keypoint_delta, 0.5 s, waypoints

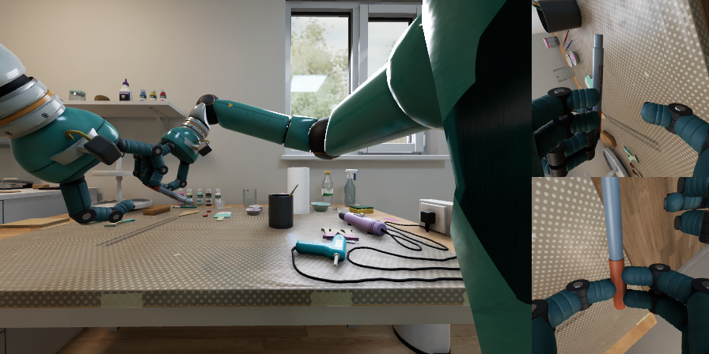R -237 27 365, -41 83 -38, -29 -52 -81, 5, tips 0 -12 129, 12 9 131, -12 9 130. L -203 33 294, 20 60 77, -41 77 -49, 34, tips 0 26 129, 12 -25 130, -12 -25 130. Camera 192, 0 1 100, 100 0 0

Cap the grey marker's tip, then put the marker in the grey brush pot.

R556443554491507562486518569t500518487i500484490m500484490 L467478461503496501499503497t500500500i500500500m500500500
